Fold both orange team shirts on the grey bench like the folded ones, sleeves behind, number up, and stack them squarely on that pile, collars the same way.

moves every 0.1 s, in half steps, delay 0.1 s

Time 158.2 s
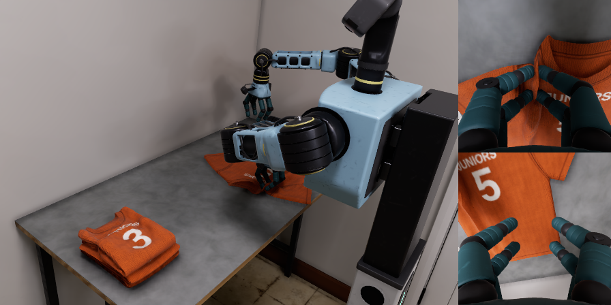C527 R534638609500600500437500577041t519471631i519529631m481529631r481471631e607575585 L546678547500600499421500561000t519509629i519493629m481492629r481508629e512608480

R546512510500548500500
R546512510500548500500
R545512508500548500500
R547512507500548500500
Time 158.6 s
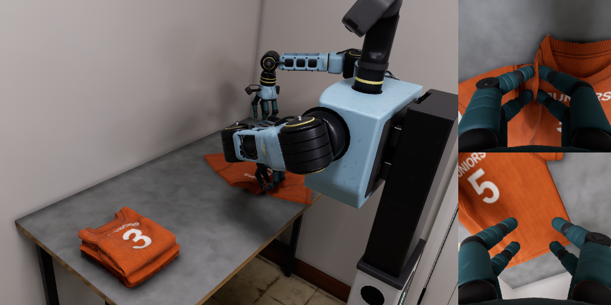C527 R542640611500600500461500592041t519471631i519529631m481529631r481471631e613576585 L546678547500600499421500561000t519509629i519493629m481492629r481508629e512608480

R547512507500550500500
R547514507500550500500
R546514506500550500500
R546514506500548500500
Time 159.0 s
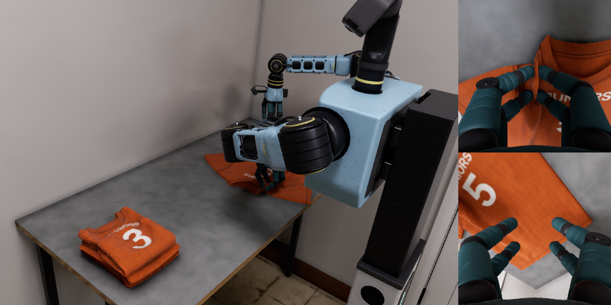C527 R549642613500600500487500599041t519471631i519529631m481529631r481471631e620577585 L546678547500600499421500561000t519509629i519493629m481492629r481508629e512608480

R544514505500548500500
R544514505500550500500
R544514505500550500500
R544514505500550500500
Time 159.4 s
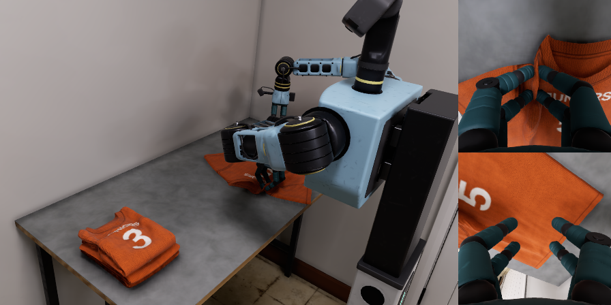C527 R557645614500600500515500599041t519471631i519529631m481529631r481471631e626579584 L546678547500600499421500561000t519509629i519493629m481492629r481508629e512608480

R543514503500548500500
R542514501500548500500
R542514501500550500500
R542516501500550500500
